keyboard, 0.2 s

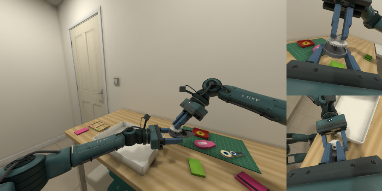R 145 205 383, -63 77 -1, -3 -1 100, 13. L 148 257 384, 100 0 4, 4 2 -100, 59. Base. Camera 390, 0 19 98, 100 0 0

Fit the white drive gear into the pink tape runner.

R> f1 x3 L> x10
